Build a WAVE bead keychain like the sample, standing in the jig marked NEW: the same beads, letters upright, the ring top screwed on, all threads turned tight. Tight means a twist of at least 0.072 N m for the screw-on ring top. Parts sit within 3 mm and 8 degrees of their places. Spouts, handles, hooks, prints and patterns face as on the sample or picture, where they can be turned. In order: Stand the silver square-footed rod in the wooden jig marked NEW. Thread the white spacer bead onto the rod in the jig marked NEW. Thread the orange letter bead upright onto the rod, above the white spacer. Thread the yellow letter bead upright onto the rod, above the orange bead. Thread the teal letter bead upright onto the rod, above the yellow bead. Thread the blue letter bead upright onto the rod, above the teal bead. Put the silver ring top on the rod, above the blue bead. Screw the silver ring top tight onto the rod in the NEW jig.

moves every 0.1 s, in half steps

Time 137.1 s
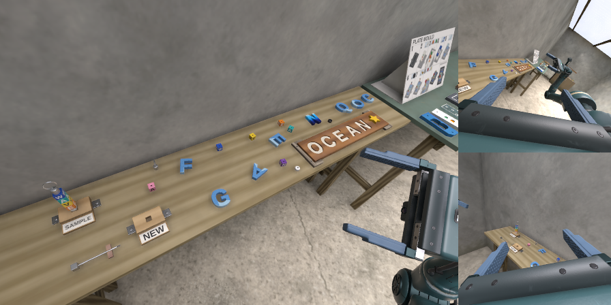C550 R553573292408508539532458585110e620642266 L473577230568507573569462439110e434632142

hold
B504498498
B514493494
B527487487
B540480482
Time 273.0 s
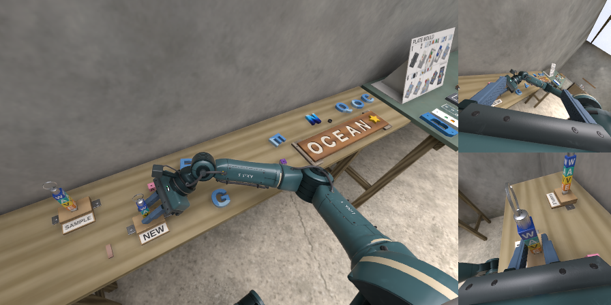C550 R453651308429557460451500587023e567626326 L446577251551507586581462455110e423636162

hold
hold
hold
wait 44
R499500502500502500518
hold
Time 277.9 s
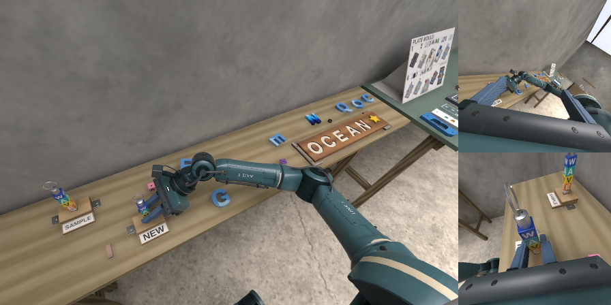C550 R453651308429557460451500587026e567626326 L446577251551507586581462455110e423636162

hold
hold
hold
hold
R501500498500494500490
R501500496500490500500
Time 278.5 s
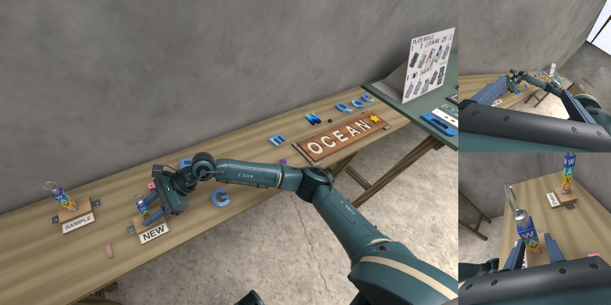C550 R453651308429558459450500587035e567626326 L446577251551507586581462455110e423636162

R499500496500484500500
R501500496500480500500
R501500496500484500500
R501500498500490500500
hold
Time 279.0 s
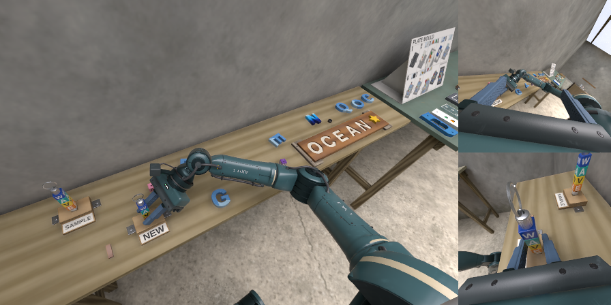C550 R453651307435557450439500579030e563627325 L446577251551507586581462455110e423636162

hold
hold
R500500500500500500486
hold
hold
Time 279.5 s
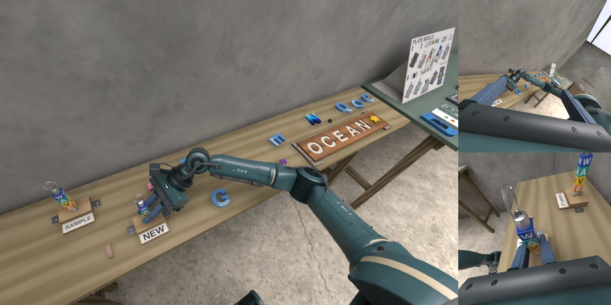C550 R453651308435557450439500579020e563627325 L446577251551507586581462455110e423636162

hold
hold
hold
R500500500500500500505
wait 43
R500500500500502500500
R500500500500508500500
R500502500500514500500
R499502502500516500500
R499502502500514500500
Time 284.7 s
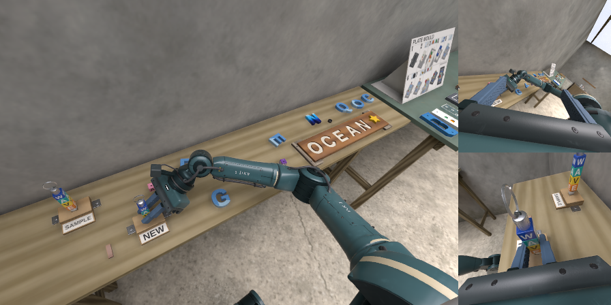C550 R453651308432557455445500583020e565627326 L446577251551507586581462455110e423636162

R499502502500514500500
R500500500500512500500
R500500500500508500500
hold
hold
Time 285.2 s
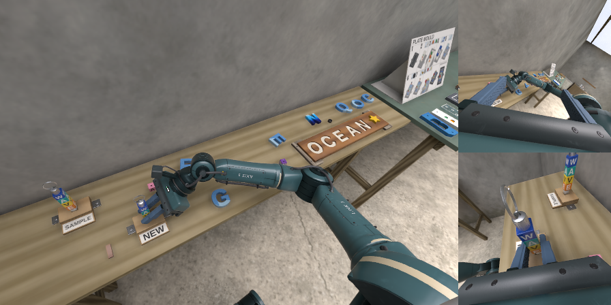C550 R453651308429558460451500587021e567626326 L446577251551507586581462455110e423636162

R500500500500502500519
hold
hold
hold
hold
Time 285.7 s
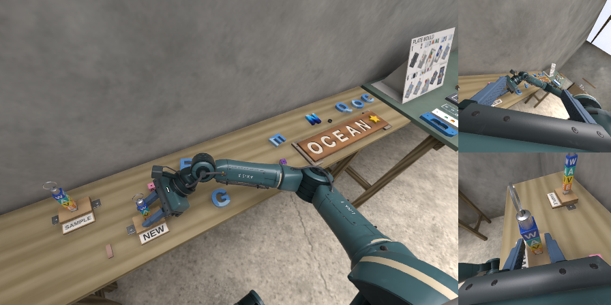C550 R453651308429558460451500587040e567626326 L446577251551507586581462455110e423636162

hold
hold
R500492500504498495504
R500482500507496490500
R502466501514492481500
R504458501517488472500
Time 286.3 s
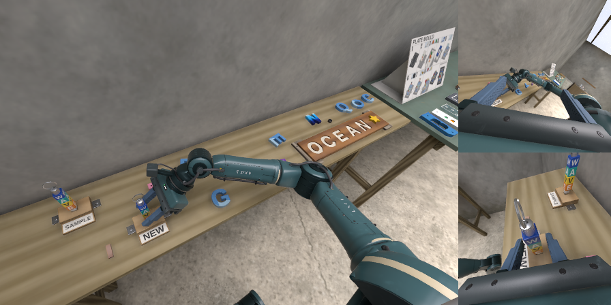C550 R453648308434565461449499586044e564622327 L446577251551507586581462455110e423636162

R502454501520484468500
R502460499522484469500
R504466501523484471500
R505472504524482474500
R503478503524480474500
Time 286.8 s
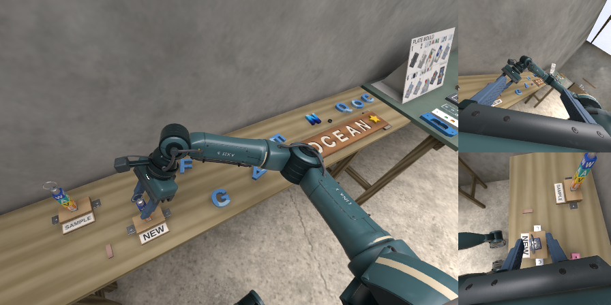C550 R454638308459586468436498577044e551605328 L446577251551507586581462455110e423636162

R504484501524480474500
R504486501526480476500
R503490503525480478494
R503492505525480478500
R503492505526480476500
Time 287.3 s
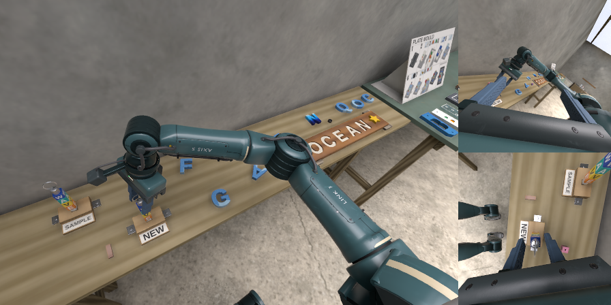C550 R455635309483597484423497563038e538594323 L446577251551507586581462455110e423636162

R503492505525482478500
R503492503522484482500
R501496502515488486500
R501496502509492490500
hold
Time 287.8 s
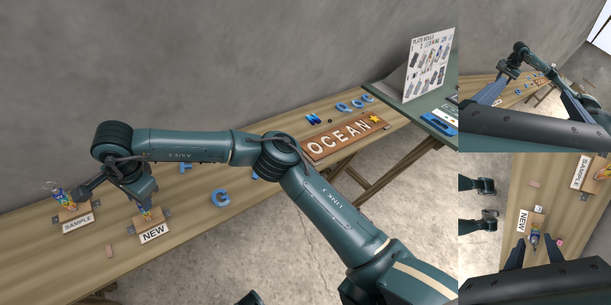C550 R456633310500600499415500552038e530588318 L446577251551507586581462455110e423636162

hold
hold
R498502499500500500462
hold
hold
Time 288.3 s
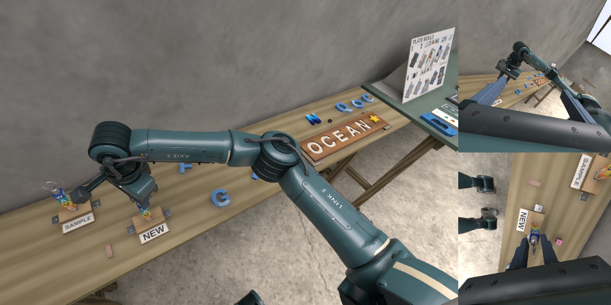C550 R456633310500600500415500552020e530588317 L446577251551507586581462455110e423636162

hold
hold
hold
R500500500500492500500
R500500500500476500500
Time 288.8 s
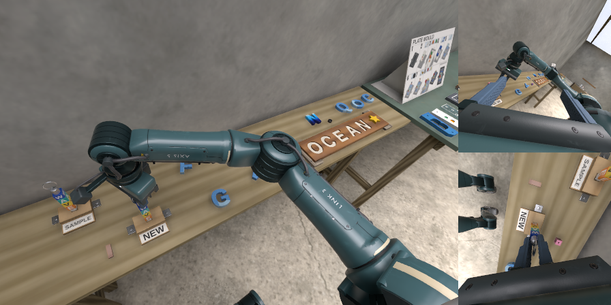C550 R456633310500600500413500548013e530588317 L446577251551507586581462455110e423636162

R500500500500460500500
R500500500500450500500
R500500500502440501500
R500500500502430501500
R500500500500416500500
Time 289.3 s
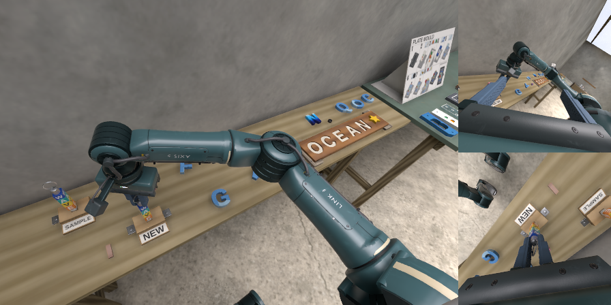C550 R456633310500600500400500499014e530588318 L446577251551507586581462455110e423636162

R500500500501404498500
R500500500502396499500
R500500500502392501500
R500500500500394500500
R499500502502398501500
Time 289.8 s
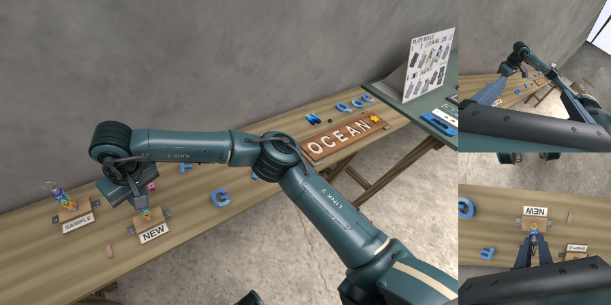C550 R456633310500600499441499419014e530588318 L446577251551507586581462455110e423636162

R500500500502422499526
R499500502502460501500
R500500500
hold
hold
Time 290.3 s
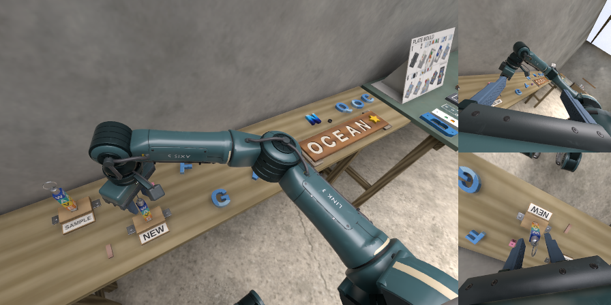C550 R456633310500600500464500407040e530588318 L446577251551507586581462455110e423636162

hold
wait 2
R500500500500546500508
R500500500498592499500
R500500500498616499500
R500500500500616500500
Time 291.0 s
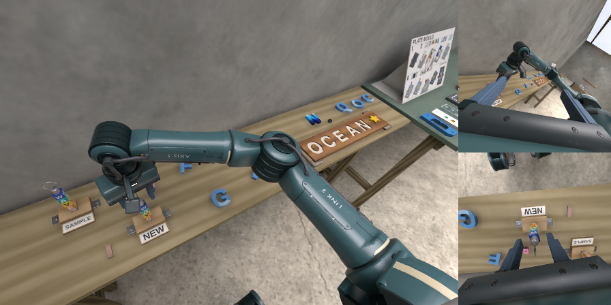C550 R456633310500600500416500446048e530588318 L446577251551507586581462455110e423636162

R500500500500616500500
R500500500499616502500
R500500500498618501500
R500500500498610501500
R498502499493574502500
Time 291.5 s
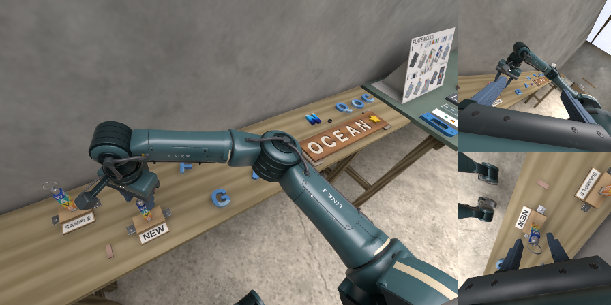C550 R456633310500600500409500540048e530588318 L446577251551507586581462455110e423636162

R499504498490534505500
R499506498482514511500
R499506496476512518500
R499508496471514521500
R497508497471516521500
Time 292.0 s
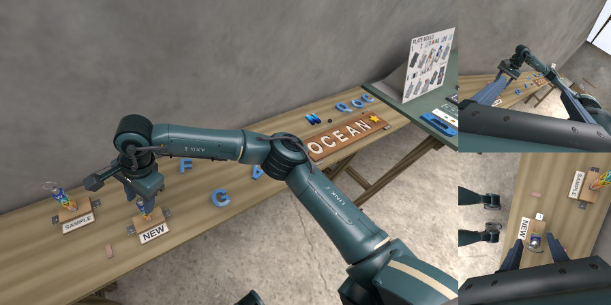C550 R455634309487598484415498553048e536593322 L446577251551507586581462455110e423636162

R497510497471516521500
R497510495471514521500
R497514497471514521500
R497518497473514521500
R497524497472514523500
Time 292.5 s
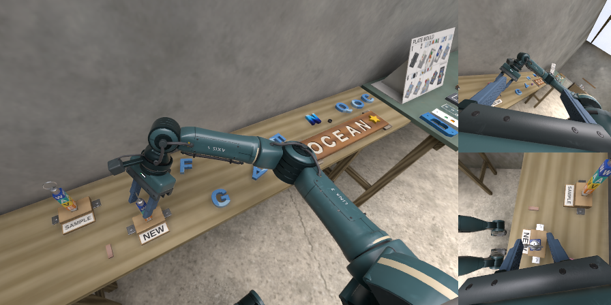C550 R454638308464585461425498566048e547604327 L446577251551507586581462455110e423636162

R497528497472512523500
R496536499472510523500
R496542499474510526486
R498542499476510524500
R500538500479510521500
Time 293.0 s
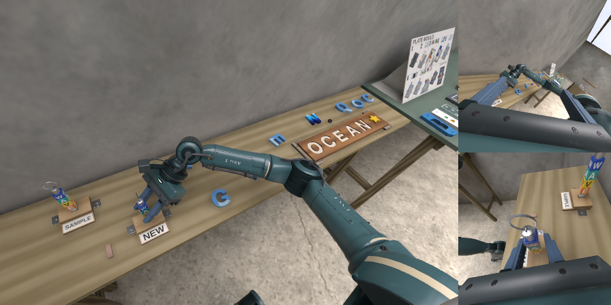C550 R454648307444564448432500573034e558620327 L446577251551507586581462455110e423636162

R498528499485506516500
R499520502491504510500
hold
hold
R498500499500500500500
R500500500500500500482
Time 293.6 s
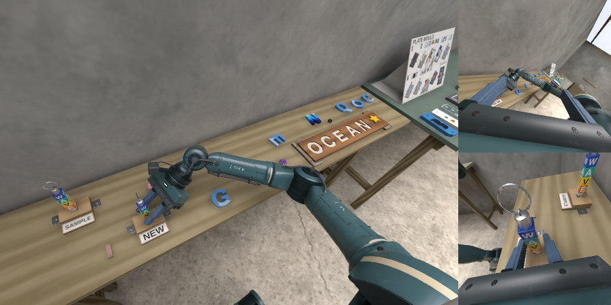C550 R453651308439558446434500575034e561626325 L446577251551507586581462455110e423636162

hold
hold
hold
hold
hold
R500500500500500500505
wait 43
R498500499500504500500
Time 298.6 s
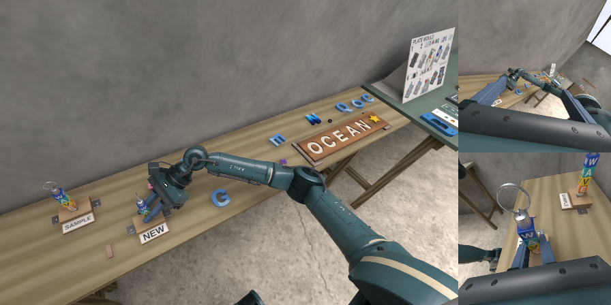C550 R454651308439558446434500575020e561626325 L446577251551507586581462455110e423636162

R498500499500510500500
R498500499500516500500
R500500500499516502500
R499500502499516502500
R498500499500514500500
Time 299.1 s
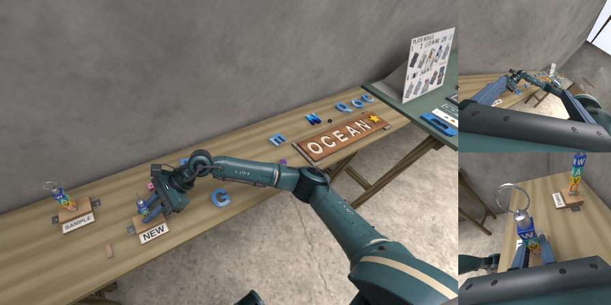C550 R453651308432557455444500583020e565626326 L446577251551507586581462455110e423636162

R498500499500512500520
hold
hold
hold
hold
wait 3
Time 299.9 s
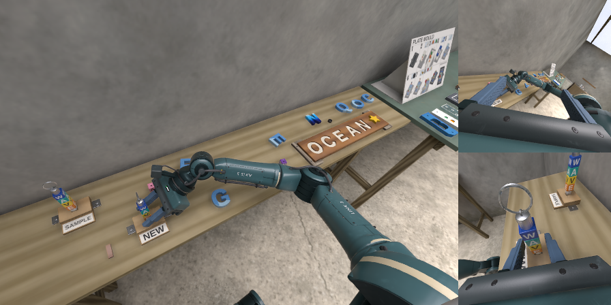C550 R453651308430557457448500585040e566626326 L446577251551507586581462455110e423636162

R500500500500496500490
R502500501500492500500
R500500500500490500500
R500500500500492500500
hold
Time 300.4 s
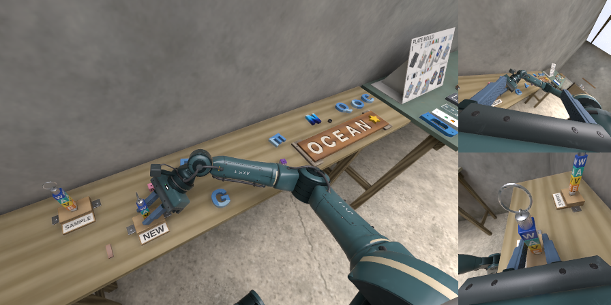C550 R453651308433557453442500582030e565626326 L446577251551507586581462455110e423636162

hold
hold
R500500500500500500470
hold
hold
hold
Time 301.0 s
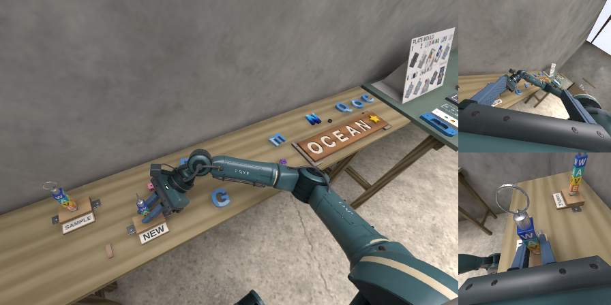C550 R453651308433557453442500582020e565626326 L446577251551507586581462455110e423636162

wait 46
R500502500500502500500
R500500500500506500500
R499502502500512500500
R499502502500514500500
R499502502500514500500
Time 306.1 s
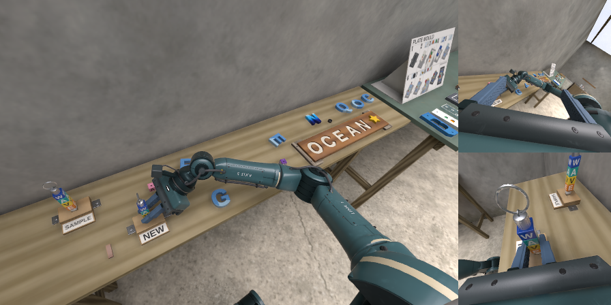C550 R453651308430557458449500586020e566626326 L446577251551507586581462455110e423636162

R499502502500514500500
R500500500500512500500
hold
R500500500
hold
hold
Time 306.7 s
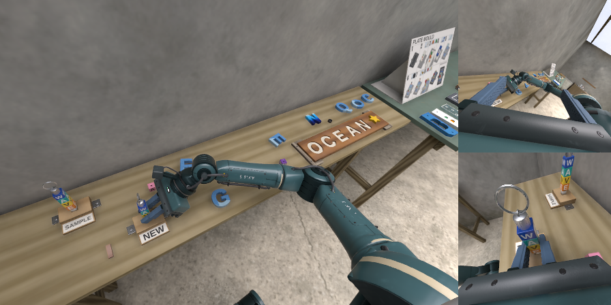C550 R453651308427557462454500589020e568626326 L446577251551507586581462455110e423636162

hold
hold
hold
hold
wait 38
R500500500500502500524
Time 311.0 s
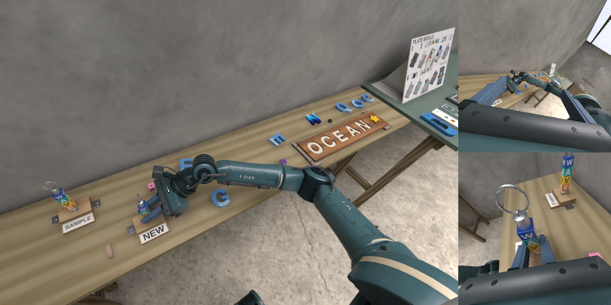C550 R453651308427557462454500589020e568626326 L446577251551507586581462455110e423636162

hold
hold
R500500500500500500500
hold
hold
R500500500501498498504
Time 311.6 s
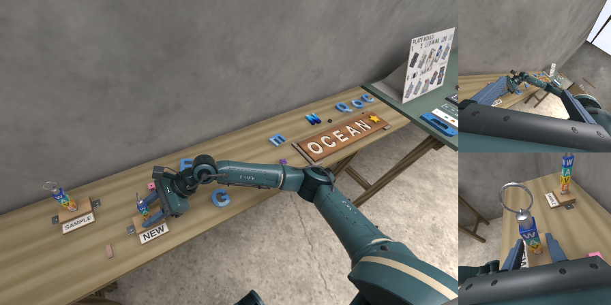C550 R453651308427557463454500589044e568626326 L446577251551507586581462455110e423636162

R500494500504496495500
R500486500507492492500
R500474500511486484500
R502468501515480479500
R502462499517476478500
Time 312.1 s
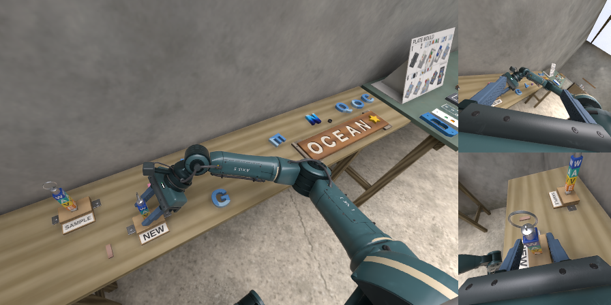C550 R453647308437567460445499584048e562620328 L446577251551507586581462455110e423636162

R504464499519474477500
R504466499519474478500
R504472501520474481500
R504478501520474483500
R502482501521472485500
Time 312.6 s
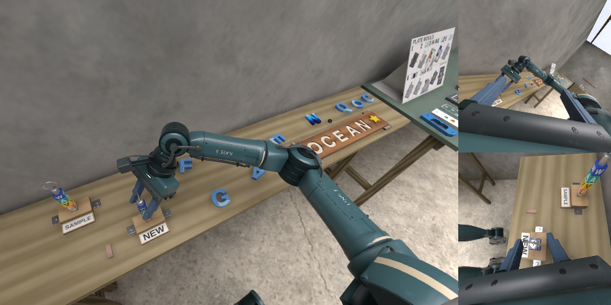C550 R454639308460583462427497568048e550607328 L446577251551507586581462455110e423636162

R502486501521472485500
R502488501523472486500
R504490501522472488500
R504490501522470490490
R503494503522470490500
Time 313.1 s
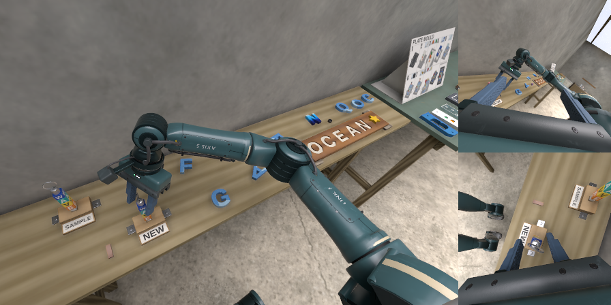C550 R455636308479593471411495546046e540598324 L446577251551507586581462455110e423636162

R501494504524470490500
R501494502524470490500
R501494502521470492500
R501496502521472492500
R501496504521472492500
